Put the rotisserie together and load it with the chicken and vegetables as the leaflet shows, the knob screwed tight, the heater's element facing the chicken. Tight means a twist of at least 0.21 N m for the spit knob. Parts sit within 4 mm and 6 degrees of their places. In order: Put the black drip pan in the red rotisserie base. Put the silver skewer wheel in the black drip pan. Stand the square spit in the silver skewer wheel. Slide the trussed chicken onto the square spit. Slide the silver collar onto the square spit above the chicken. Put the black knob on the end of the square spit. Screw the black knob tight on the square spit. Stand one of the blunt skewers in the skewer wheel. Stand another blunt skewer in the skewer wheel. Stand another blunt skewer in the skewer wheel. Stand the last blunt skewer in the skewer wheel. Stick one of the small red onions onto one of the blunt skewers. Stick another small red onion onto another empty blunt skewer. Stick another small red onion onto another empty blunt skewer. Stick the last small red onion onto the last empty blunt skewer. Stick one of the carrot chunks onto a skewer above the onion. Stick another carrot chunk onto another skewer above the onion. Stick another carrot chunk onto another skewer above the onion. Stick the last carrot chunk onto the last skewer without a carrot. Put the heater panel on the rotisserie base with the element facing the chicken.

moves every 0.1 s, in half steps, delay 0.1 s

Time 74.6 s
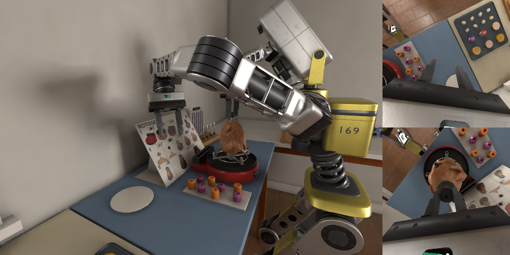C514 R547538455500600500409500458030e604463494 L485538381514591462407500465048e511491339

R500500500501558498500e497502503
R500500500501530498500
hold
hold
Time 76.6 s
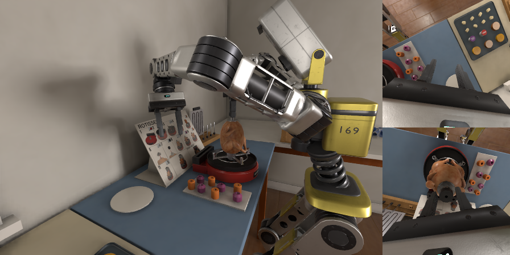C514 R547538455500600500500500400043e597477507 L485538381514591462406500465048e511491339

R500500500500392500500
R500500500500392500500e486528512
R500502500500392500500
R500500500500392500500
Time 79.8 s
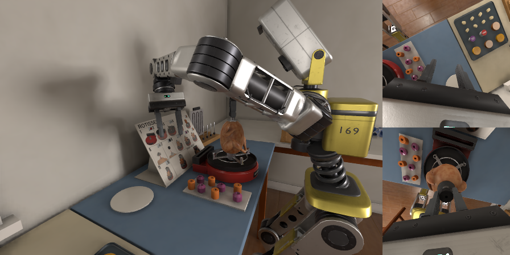C514 R547538455500600500515500599031e586497514 L485538381515591462407500465048e511491339

R500500500500608500500
R500500500500608500500 L500500500
R500500500500610500500e515470491
R500500500500610500500
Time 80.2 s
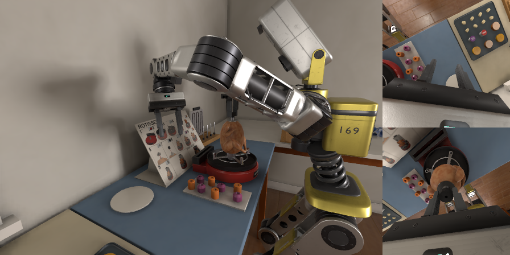C514 R547538455500600500582500557031e589491513 L485538381514591462406500465048e511491339

R502500501500608500500
R502500501500608500500e514468488
R500500500500610500500
R501500498501610498500
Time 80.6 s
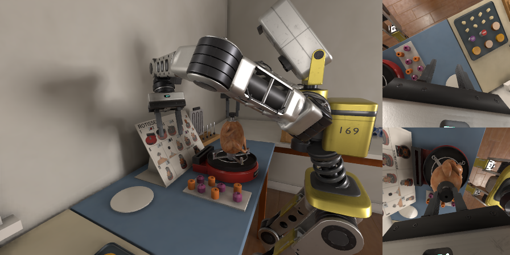C514 R547538455499600500597501478031e593485511 L485538381514591462406500465048e511491339

R500500500500608500500e515468481
R500500500500608500500
R500500500500608500500
R500500500500608500500e517466475
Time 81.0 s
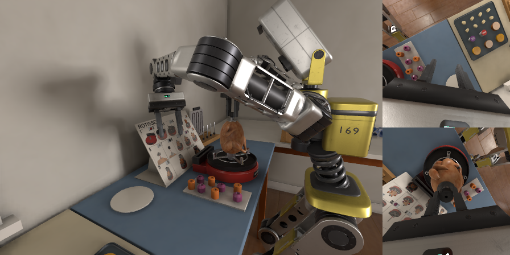C514 R547538455500600500549500413031e596478507 L485538381515591462407500465048e511491339

R500500500500610500500
R500500500500610500500
R500500500500608500500
R500500500500608500500e518464465
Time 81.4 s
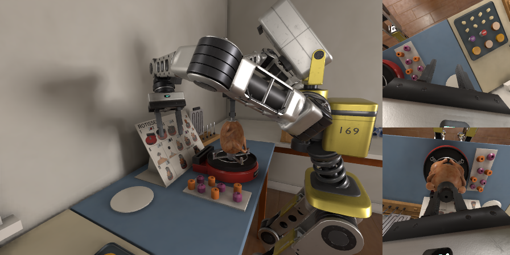C514 R547538455500600500469500405031e600471502 L485538381515591462407500465048e511491339

R500500500500608500500
R500500500500608500500
R500500500500604500500e512478469
R500500500500584500500e505488484
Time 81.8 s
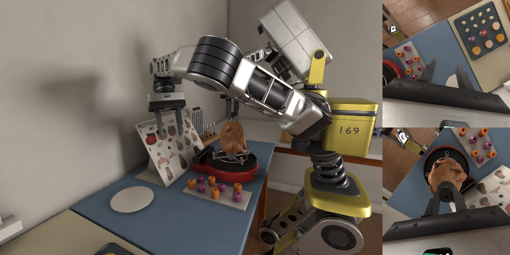C514 R547538455500600500409500458031e604464494 L485538381514591462406500465048e511491339

R500500500501558498500e500498497
R500500500501530498500
hold
R502500501
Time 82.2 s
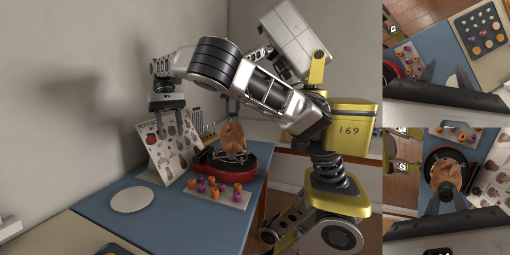C514 R546538455500600500400500503031e604462492 L485538381514591462407500465048e511491339

hold
hold
R500500500500500500514
R500500500500500500512
hold
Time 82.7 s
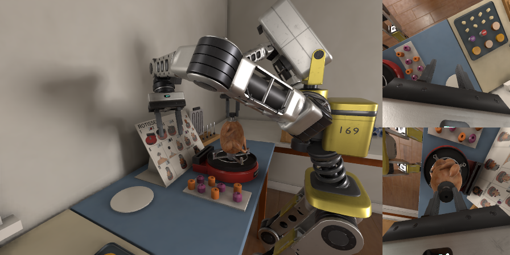C514 R547538455500600500400500504036e605462492 L485538381514591462407500465048e511491339

hold
hold
R500500500500486500500
R500500500500464500500
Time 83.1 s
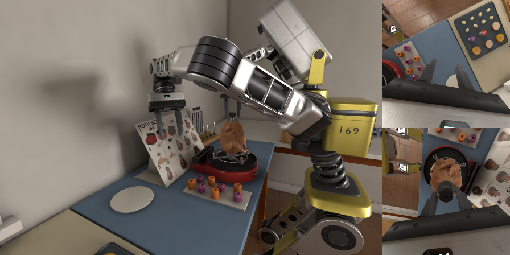C514 R547538455500600500400500502043e605462492 L485538381514591462406500465048e511491339

R502500501501434498500
R500500500500408500500
R500502500500396500500
R500502500500392500500
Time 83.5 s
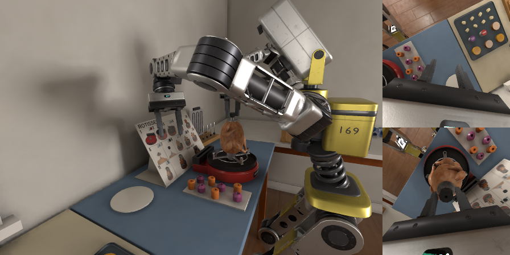C514 R547538455500600500414500449043e602466498 L485538381514591462406500465048e511491339

R500500500500392500500
R500500500500392500500e483530525
R500500500500392500500
R500500500500392500500
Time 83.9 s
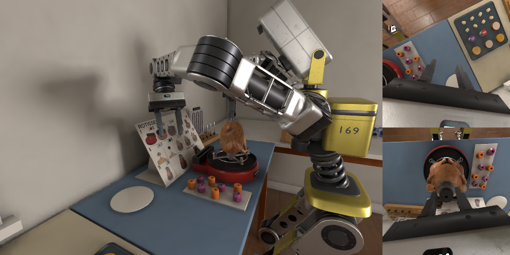C514 R547538455500600500479500402043e598474505 L485538381514591462406500465048e511491339

R500500500500392500500
R500500500500392497500e484530513
R500500500500392497500
R500500500500390500500
